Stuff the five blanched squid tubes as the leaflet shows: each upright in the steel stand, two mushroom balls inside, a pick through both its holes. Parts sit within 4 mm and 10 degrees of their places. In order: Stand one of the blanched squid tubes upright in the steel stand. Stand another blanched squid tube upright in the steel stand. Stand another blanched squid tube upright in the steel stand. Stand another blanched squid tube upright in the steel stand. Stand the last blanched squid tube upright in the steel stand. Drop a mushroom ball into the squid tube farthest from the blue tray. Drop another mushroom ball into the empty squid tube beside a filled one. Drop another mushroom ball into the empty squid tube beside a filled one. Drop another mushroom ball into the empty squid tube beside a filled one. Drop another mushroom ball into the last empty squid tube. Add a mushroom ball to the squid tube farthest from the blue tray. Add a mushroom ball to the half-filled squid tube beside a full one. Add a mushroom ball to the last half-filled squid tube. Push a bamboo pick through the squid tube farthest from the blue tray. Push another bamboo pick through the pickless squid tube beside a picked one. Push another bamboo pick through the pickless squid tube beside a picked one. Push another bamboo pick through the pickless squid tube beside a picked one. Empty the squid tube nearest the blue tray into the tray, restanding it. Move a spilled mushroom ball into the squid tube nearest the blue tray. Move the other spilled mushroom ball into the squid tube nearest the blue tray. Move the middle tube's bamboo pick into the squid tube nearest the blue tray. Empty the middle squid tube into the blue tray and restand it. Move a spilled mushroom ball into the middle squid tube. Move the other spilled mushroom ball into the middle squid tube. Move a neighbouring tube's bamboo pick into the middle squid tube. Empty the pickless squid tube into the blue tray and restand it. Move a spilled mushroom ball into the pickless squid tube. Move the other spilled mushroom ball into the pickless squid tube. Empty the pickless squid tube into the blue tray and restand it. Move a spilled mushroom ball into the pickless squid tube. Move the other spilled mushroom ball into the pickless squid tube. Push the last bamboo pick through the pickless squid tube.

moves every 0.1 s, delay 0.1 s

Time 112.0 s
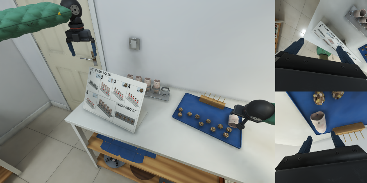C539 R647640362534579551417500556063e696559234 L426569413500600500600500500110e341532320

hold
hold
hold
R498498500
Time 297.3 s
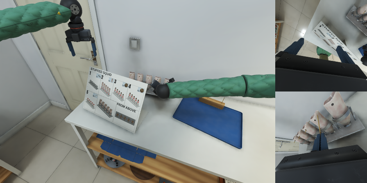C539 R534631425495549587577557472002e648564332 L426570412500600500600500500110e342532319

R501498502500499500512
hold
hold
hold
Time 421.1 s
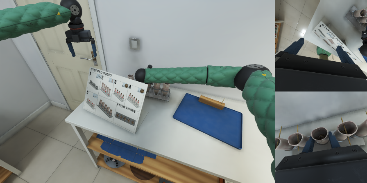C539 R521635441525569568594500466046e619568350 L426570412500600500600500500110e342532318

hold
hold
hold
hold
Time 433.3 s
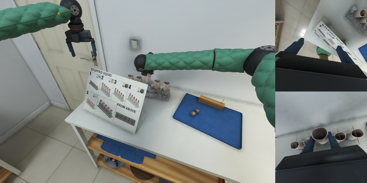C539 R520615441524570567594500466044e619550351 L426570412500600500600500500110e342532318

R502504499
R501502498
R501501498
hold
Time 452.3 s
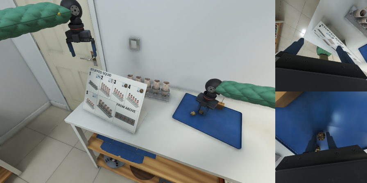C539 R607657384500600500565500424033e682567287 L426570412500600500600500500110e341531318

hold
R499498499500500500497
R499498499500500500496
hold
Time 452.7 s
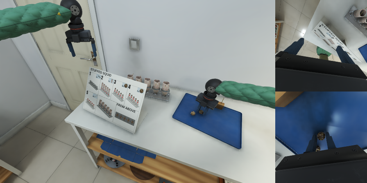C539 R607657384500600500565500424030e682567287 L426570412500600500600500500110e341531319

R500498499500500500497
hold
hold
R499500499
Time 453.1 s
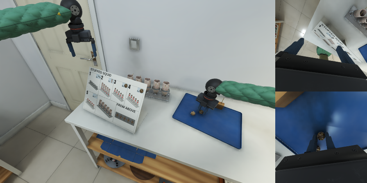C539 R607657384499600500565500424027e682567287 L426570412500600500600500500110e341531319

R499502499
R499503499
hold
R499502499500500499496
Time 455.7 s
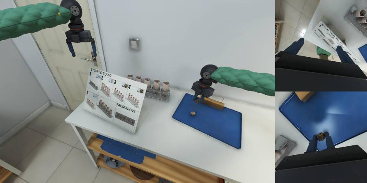C539 R595637392500600500556500417027e677562298 L426570413500600500600500500110e341531319

R456476526501517500500
R456478526501517500500
R455480526500517500500e463497544
R456482527500517500500e461495543 Le505504507
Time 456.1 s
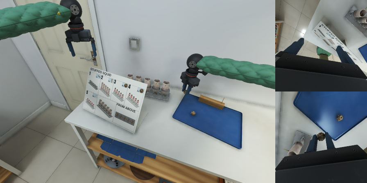C539 R577628403500600500534500406027e666561313 L426570412500600500600500500110e341531318

R455484528500517500500e458496543
R456486528500517500500e459500539
R454484529501518500500e454498540
R456488527501517500500e455501536
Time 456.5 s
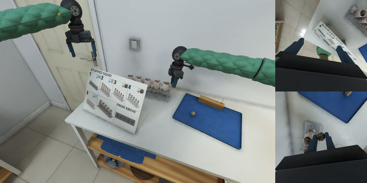C539 R558622416500600499509499400027e651558329 L426570412500600500600500500110e342532318

R455488528501517500500e452499535
R455492528501517500500e449502534
R454491529501517500500e446500533
R455495528500515500500
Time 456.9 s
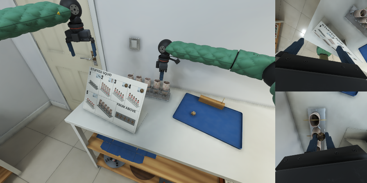C539 R539617428500600500484500401027e633557343 L426570412500600500600500500110e342532318

R455497528501511501500
R465505521501507501500
R483517511
R497522502e486514505
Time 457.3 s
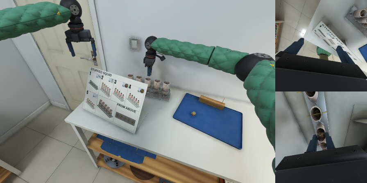C539 R521617439500600499467499406027e615558352 L426570412500600500600500500110e342532318

R503518499
R503509498
R501505499
R500504499
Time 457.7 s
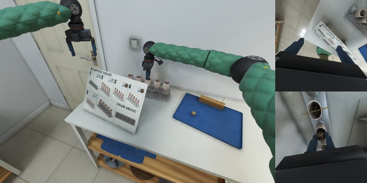C539 R520624440500600500466500406027e613560353 L427570411500600500600500500110e342531318

R500503499
R501501499
hold
hold
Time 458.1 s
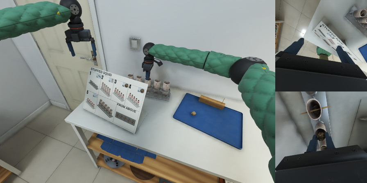C539 R520626440500600500466500406027e613562353 L426570412500600500600500500110e342532318

hold
hold
hold
hold
hold
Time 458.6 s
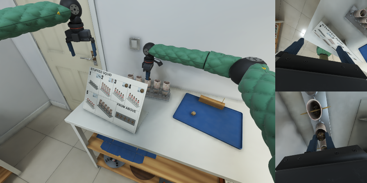C539 R520626440500600500466500406027e613562353 L426570412500600500600500500110e342531318

hold
R502499498
hold
hold
R501498499
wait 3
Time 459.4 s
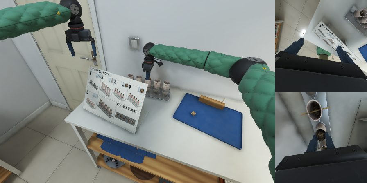C539 R520627440500600500466500406027e613562353 L426570412500600500600500500110e342531318

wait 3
R501498499500500500510
R501499499500500500509
hold
hold
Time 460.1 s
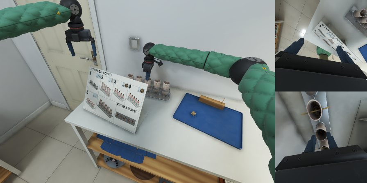C539 R520627440500600500466500406037e613562353 L426570412500600500600500500110e342531318

hold
hold
R500494499
R498485500
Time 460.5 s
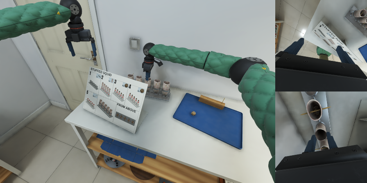C539 R520627440500600500466500406036e613562353 L426570412500600500600500500110e342531318

R491480502
R482483505
R476489507e465498513
R476493508
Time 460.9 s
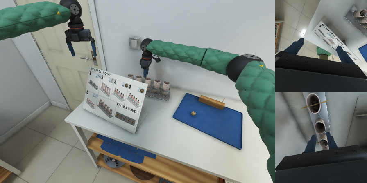C539 R514620442500600500466500406036e609559355 L426570412500600500600500500110e342532318

R482495506
R492498502
R498497500
hold
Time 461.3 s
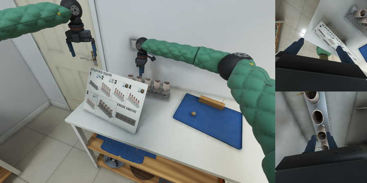C539 R508620444500600500466499406036e602559357 L427571412500600500600500500110e343532318

hold
hold
R500499499
hold
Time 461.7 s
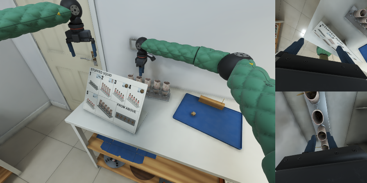C539 R508620445500600500466500406036e602559357 L426570412500600500600500500110e342532318

hold
hold
hold
hold
hold
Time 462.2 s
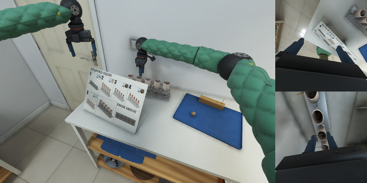C539 R508620445500600500466500406036e602559357 L426570412500600500600500500110e342532318

R511495491500499501500
R523492483499497502500
R534489476498492505500
R538489471497487508503e541506483
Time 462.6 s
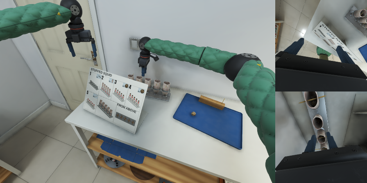C539 R514618440498600499469498405036e608559355 L427571411500600500600500500110e343532317

R538491470497485510500e540508482
R538494470497483510500e539512480
R536497471496483511500e535516480
R535499472496483511500e533516479
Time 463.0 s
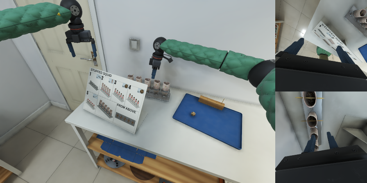C539 R529615429485599493492492401039e628561346 L426571412500600500600500500110e342532318

R536502472496483511500
R538504471496483510500
R537506471496484510500
R536507471496483511503
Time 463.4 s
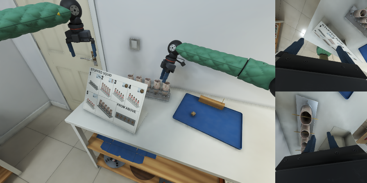C539 R544617417473595483518488402039e644566335 L426570412500600500600500500110e341532318

R536510471496483511500e522514479
R535511471496483510500
R534513473496484510500
R533515473496484510500
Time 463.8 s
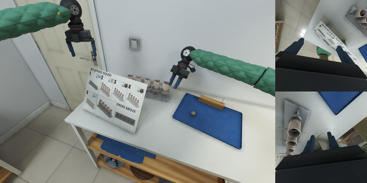C539 R559621406465589471543487411042e656571323 L426570412500600500600500500110e341532318

R534517473496484510500
R534518473496483510500
R533520474496483510500e508513487
R532521474497483510500e507511488
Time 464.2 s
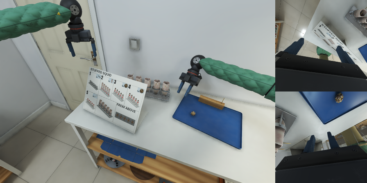C539 R573629395461581457565491425042e664577313 L426570412500600500600500500110e341532318

R532523474497484510500e506513488
R533525474497484509503e505514489
R531527476497488507500e504513490
R526526480498493504500e504511490
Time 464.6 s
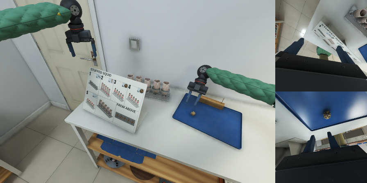C539 R587640384461574444581499442042e669581305 L426570412500600500600500500110e341532318

R515521488e499509498
R505515494500499500500
R499506499
hold
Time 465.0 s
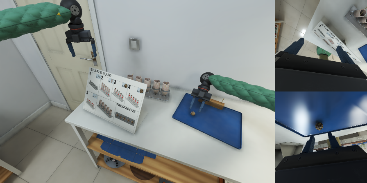C539 R592648380462572442584500445045e671584301 L426570412500600500600500500110e341532318

hold
R500498499
hold
hold
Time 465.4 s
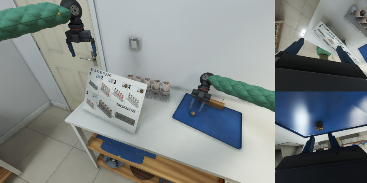C539 R592649380462572442584500445045e671585301 L426570412500600500600500500110e341532318

R499498499
R498498499
hold
hold
hold
